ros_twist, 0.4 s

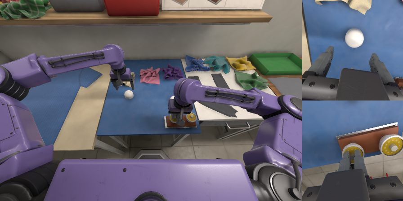R 333 -124 86, 0 0 -100, -2 -100 0, 12. L 507 154 105, 0 0 -100, 0 -100 0, 85. Base. Head 0 57. Camera 120 0 565, 54 0 -84, 0 -100 0

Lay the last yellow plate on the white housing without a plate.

right_twist: {linear: {x: -0.002, y: 0.000, z: -0.010}, angular: {x: 0.00, y: 0.00, z: 0.00}}
right_gripper: {position: 0.010}
left_twist: {linear: {x: 0.000, y: 0.000, z: 0.000}, angular: {x: 0.00, y: 0.00, z: 0.00}}
left_gripper: {position: 0.084}
cmd_vel: {linear: {x: 0.000, y: 0.000}, angular: {z: 0.000}}
head: {pan: 0.00, tilt: 0.00}
